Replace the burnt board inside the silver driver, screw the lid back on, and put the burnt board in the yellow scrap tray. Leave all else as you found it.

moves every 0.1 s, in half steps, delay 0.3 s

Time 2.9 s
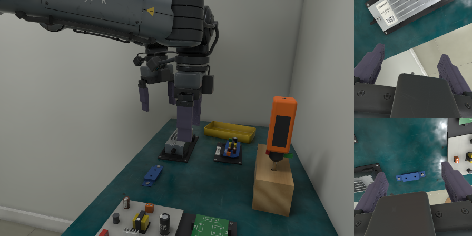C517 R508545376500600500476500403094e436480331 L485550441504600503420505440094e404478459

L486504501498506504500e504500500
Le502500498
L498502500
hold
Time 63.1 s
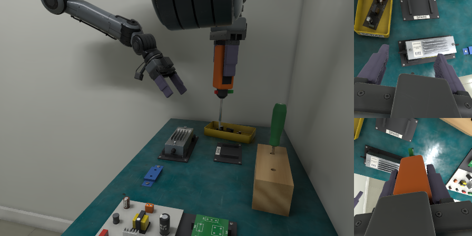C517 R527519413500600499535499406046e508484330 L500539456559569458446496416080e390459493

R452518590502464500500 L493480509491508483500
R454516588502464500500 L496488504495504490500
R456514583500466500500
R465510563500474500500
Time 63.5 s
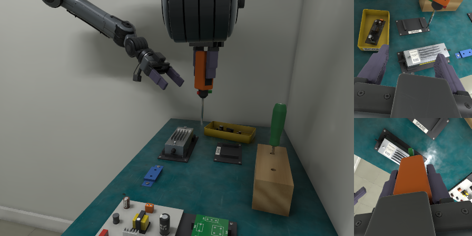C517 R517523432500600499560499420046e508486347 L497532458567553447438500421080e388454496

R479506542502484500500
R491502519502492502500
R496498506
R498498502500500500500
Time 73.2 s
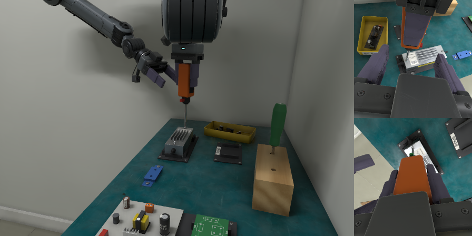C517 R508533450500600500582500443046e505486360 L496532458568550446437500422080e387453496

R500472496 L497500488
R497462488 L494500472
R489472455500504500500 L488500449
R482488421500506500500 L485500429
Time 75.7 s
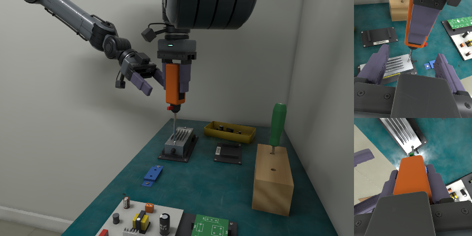C517 R500530415500600501578500437046e509482325 L489531424568550446437500422080e380456479

R500506498
R500508500
R500510500
R502512498
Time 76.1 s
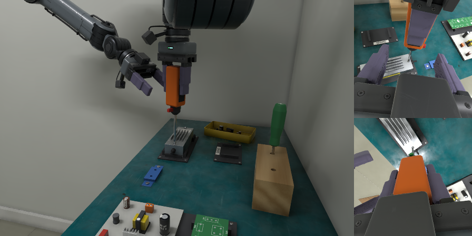C517 R500532415500600501578501437046e508482324 L489531424568550446437500422080e380456479

hold
R500514498
hold
L498500500
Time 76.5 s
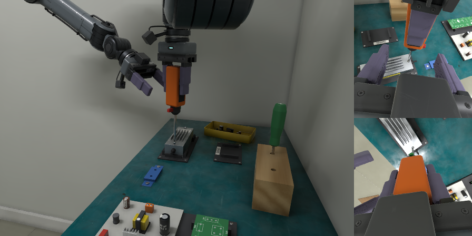C517 R500532415499600501578501437046e508482325 L489531424568550446437500422080e380456479

hold
hold
hold
hold
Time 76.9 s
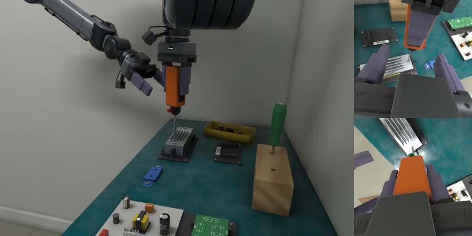C517 R500532415500600500578500437046e508482325 L489531424568550446437500422080e380456479

hold
hold
R502514498
hold
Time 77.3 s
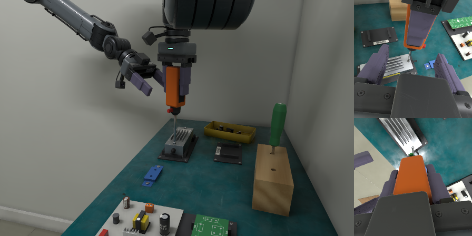C517 R500532415500600501578500437046e508482325 L489531424568550446437500422080e380456479

L500500500
R500512498
R500512498500500498500
hold
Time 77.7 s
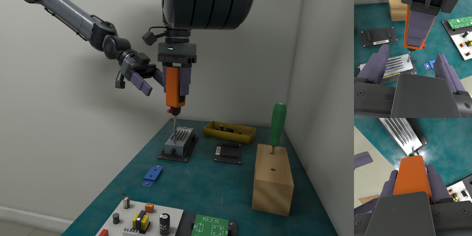C517 R500532415499600501578501437046e508482325 L489531424568550446437500422080e380456479

R502514498
hold
hold
hold
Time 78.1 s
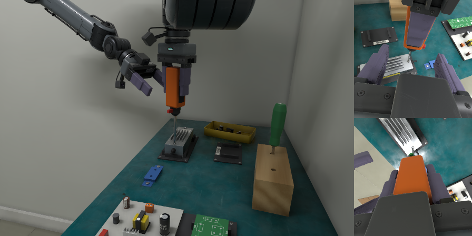C517 R500532415500600500578501437046e508482325 L489531424568550446437500422080e380456479

hold
hold
hold
hold
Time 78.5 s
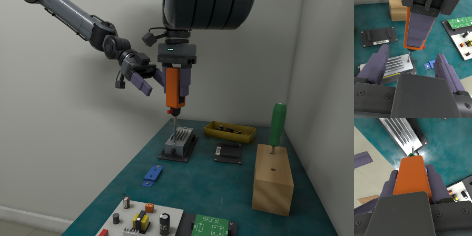C517 R500533415500600501578501438046e508482325 L489531424568550446437500422080e380456479

hold
hold
R502514500
hold
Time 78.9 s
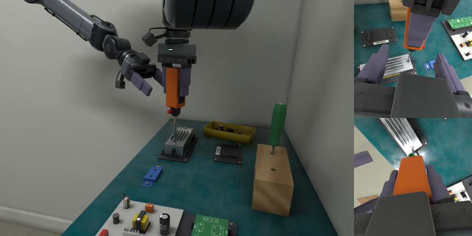C517 R500533415500600501579501439046e508482324 L489531424568550446437500422080e380456479

hold
hold
R502512498500500500500
R502510498500492500500
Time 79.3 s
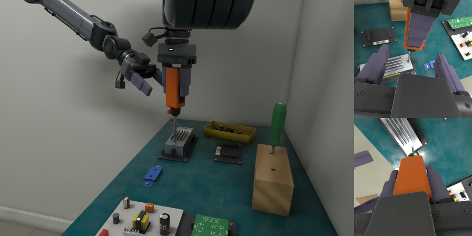C517 R500533415500600501579501439046e508482325 L489531424568550446437500422080e380456479

R500506498500488498500
R500504498500488498500
R502496498
R500486498
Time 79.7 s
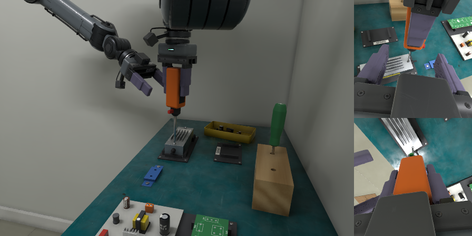C517 R500533415500600501582501443046e508482325 L489531424568550446437500422080e380456479

R502474500
R500470500500498500500
R500480502
R500494500
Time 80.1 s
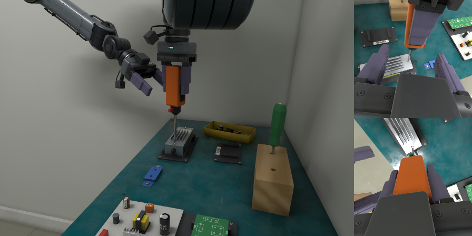C517 R500530415500600500584500445046e508482325 L489531424568550446437500422080e380456479

hold
hold
L507508491500494500500
L517518483498488500500
L530526474498486500500
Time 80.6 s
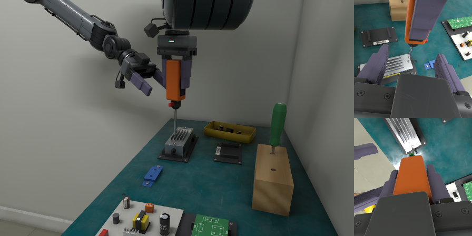C517 R500528415500600501584500446046e508482325 L489531424568550446437500422080e380456479

L544532471500486500500
L548534470
L544530473
L533520490
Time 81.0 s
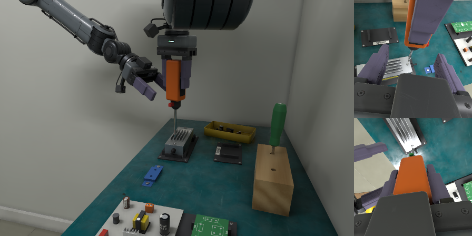C517 R500528415500600501584500446046e508482325 L494536420572550452444499417080e383462469

L520510503
L513504511
L507502514
L499496510
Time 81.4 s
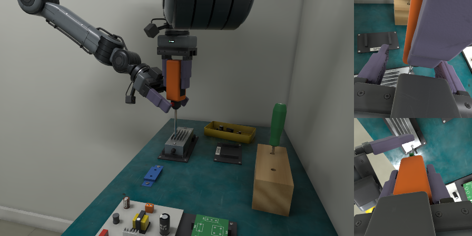C517 R500528415500600501584500446046e508482325 L502541415573550453446500416080e389468465

L482490503
L466484506
L459478513
L453470519
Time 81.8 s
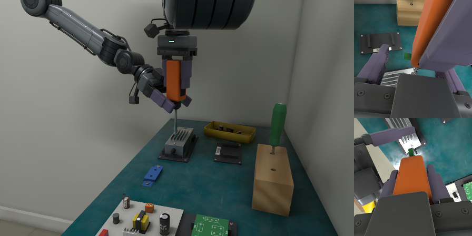C517 R500528415500600501584500446046e508482325 L503541417573550453446499416080e388467466

L452468524e459454519
L461476521e467462514
L475484512e481476513
L490492505
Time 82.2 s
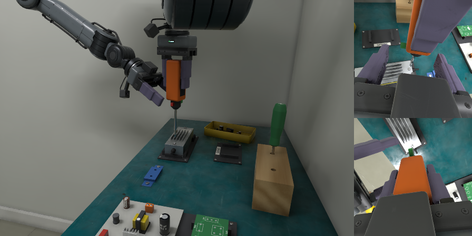C517 R500528415500600501584500446046e508482325 L493535421573550453446499416080e379459470

L498498502
hold
hold
R511496489500508500500 L490490507
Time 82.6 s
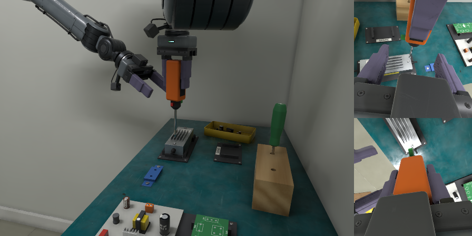C517 R500528415500600501584500446046e508483325 L488532423573550453446499416080e377455472

R522494478500518500500 L479476514
R534494467500526500500 L464460523
R543494461500530500500 L454448529
R547492458500532500500 L460454525
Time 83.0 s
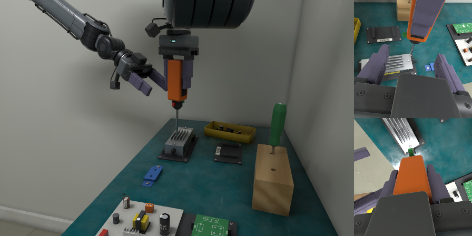C517 R502527413500600501580500441046e508482322 L486530424573550453446499416080e375452474

R547492456498534500500 L473470516
R549492456498534500500 L490486507
R549492456500532498500 L498496502
R549492456500532498500
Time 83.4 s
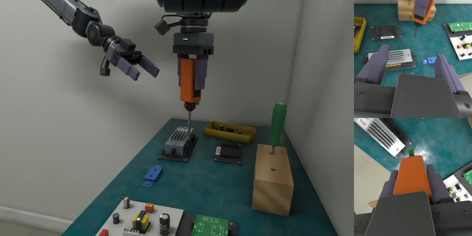C517 R512526403500600500563501423046e505478313 L478520430573550453446499416080e369440482

R549492456500534500500
R547490458500534500500
R547492456498534498500
R549492456498534498500
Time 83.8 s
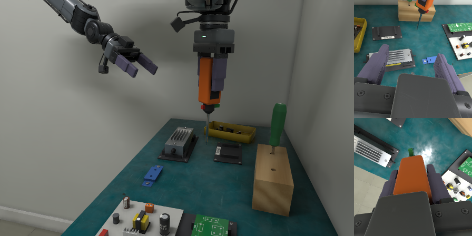C517 R523524394500600501542501409046e499474307 L477520430573550453446499416080e369439482

R547492458500534500500
R547492458500532500500
R547492456500532500500
R549492456500534500500
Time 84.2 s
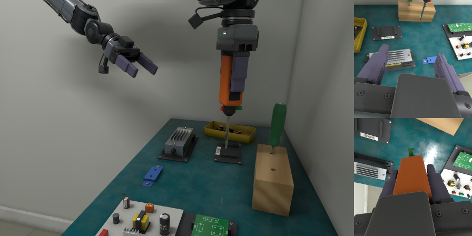C517 R534523384500600500516500401046e491472306 L478520430573550453446499416080e369439482

R547492458500534500500
R547492458498532500500
R547492458498532500500
R540494465500526498500
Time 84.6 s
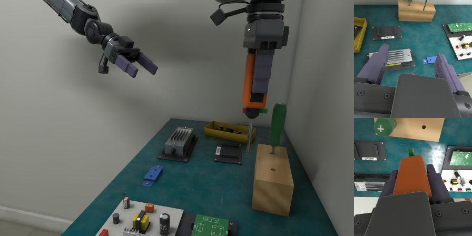C517 R544521374500600501490501400046e484473310 L477520430573550453446499416080e369439482

R528494476500520498500
R515496487
hold
hold
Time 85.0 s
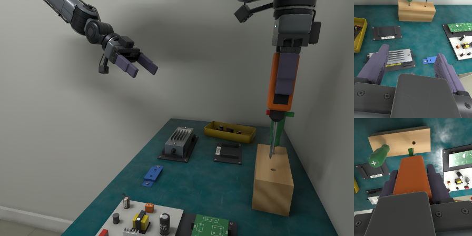C517 R552520366500600500470500404046e484475314 L477520430573550453446499416080e369439482

hold
R500512500
R500524500
R498532500500502500500
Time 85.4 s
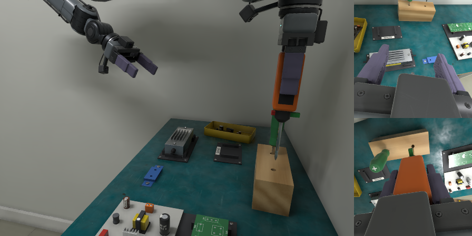C517 R553520366501600500470500405046e484475314 L477520430573550453446499416080e369439482

R500532500
R500526500
R500516500
R500508500
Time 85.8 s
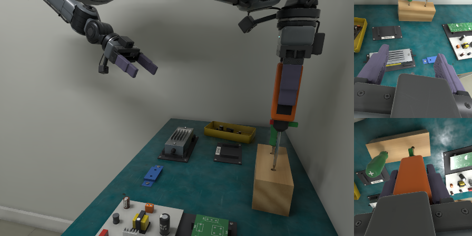C517 R553527366500600500469500405046e481476318 L477520430573550453446499416080e369439482

R502504500
R502502500
R500504500
R500516500
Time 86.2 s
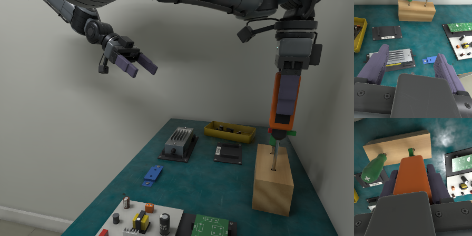C517 R553530366501600500469500405046e479477320 L477520430573550453446499416080e369439482

R500528500
R500538500
R500542500
R500532500
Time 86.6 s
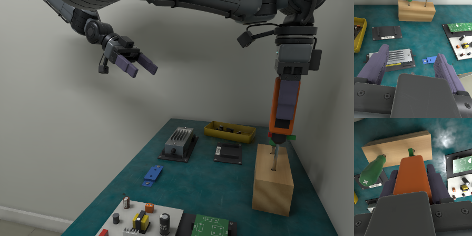C517 R553534366500600500469500405046e477477324 L477520430573550453446499416080e369439482

R500520500500500500520
hold
R500500500
hold
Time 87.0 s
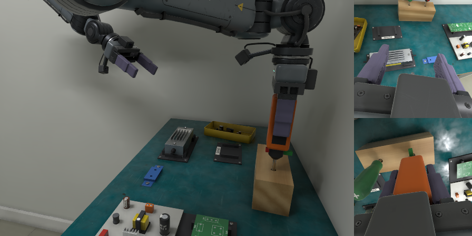C517 R553541366500600500469500405046e474478331 L477520430573550453446499416080e369439482

R500500500
hold
hold
hold
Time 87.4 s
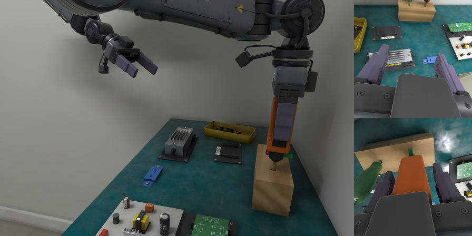C517 R553541366500600500469500405066e474478331 L477520430573550453446499416080e369439482

R500488500
R500470500
R502446498
R500428500
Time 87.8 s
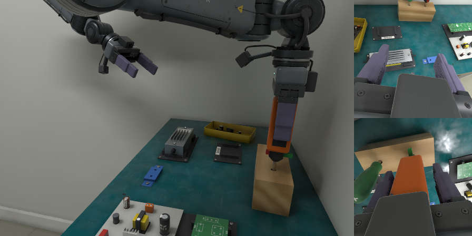C517 R553540366500600500469500405066e474478330 L477520430573550453446499416080e369439482

R500420500
R500422500
R500440500
R500464500e523494480
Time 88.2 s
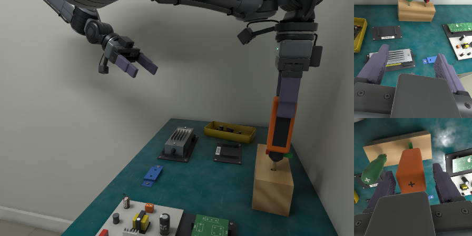C517 R553526366501600500469500405066e481476317 L477520430573550453446499416080e369439482

R500484500
R500496500
hold
hold
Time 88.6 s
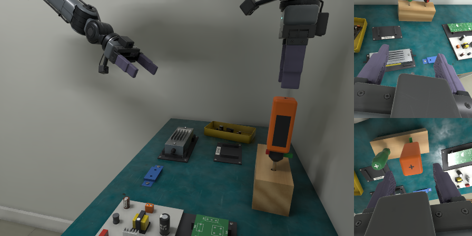C517 R553516366501600500469500405066e487474311 L478520430573550453446499416080e369439482

hold
hold
hold
hold
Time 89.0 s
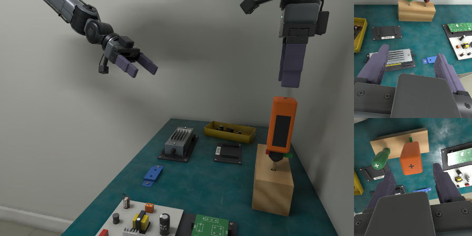C517 R553516366500600500469500405066e487474311 L477520430573550453446499416080e369439482

hold
hold
hold
hold
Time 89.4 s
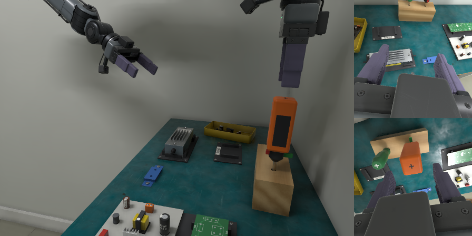C517 R553516366500600500469500405066e487474311 L477520430573550453446499416080e369439482

done
